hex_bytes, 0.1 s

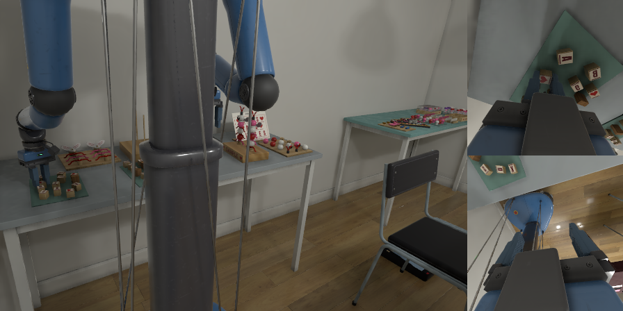R -88 266 1042, 0 100 0, 86 0 51, 94. L -644 483 965, 0 100 -1, 54 0 84, 23. Base. Camera 512, 2 34 94, 100 -6 0

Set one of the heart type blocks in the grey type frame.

8008008008008008000008018007D0800800800D13800800800
